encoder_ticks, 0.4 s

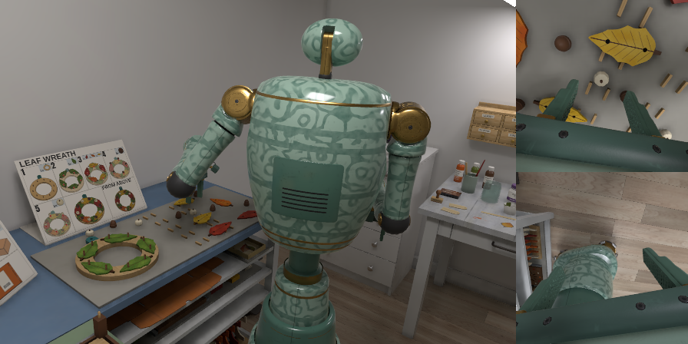R joints 5 3 -12 95 43 -118 52, 362 -196 789, 0 0 -100, 0 -100 0, 110. L joints -18 30 28 113 83 -130 -67, 246 481 885, -1 1 -100, -98 22 1, 65. Torso joints 428. Base. Camera -1131 -106 1530, 92 22 -33, 25 -97 6
2104,2088,1913,3129,2542,707,2638,110,1846,2385,2367,3335,2987,568,1290,65,428,0,0,2048

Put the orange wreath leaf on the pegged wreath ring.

2104,2088,1914,3129,2542,707,2638,110,2054,2395,2191,3226,2957,539,1374,65,428,0,0,2048
